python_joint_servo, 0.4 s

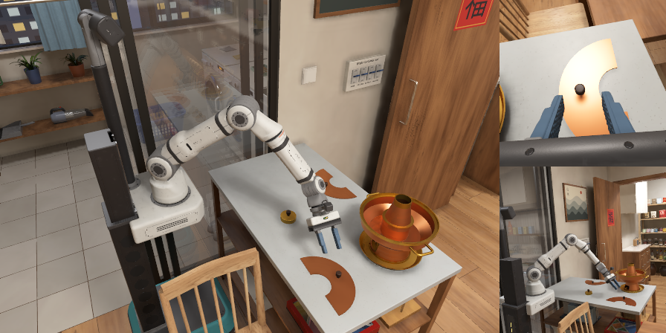R joints 40 48 95 -78 36 -58, 483 -530 104, -8 -69 -72, -99 11 0, 46. Torso joints 578. Base. Camera -158 -1188 1059, 37 74 -56, 89 -46 -2
arm.servo_j([0.706, 0.842, 1.651, -1.366, 0.632, -1.005])
arm.gripper.move(0.046)
torso.move(0.578)
base.move(0.000, 0.000, 0.000)

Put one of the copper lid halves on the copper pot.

arm.servo_j([0.707, 0.859, 1.633, -1.368, 0.630, -1.007])
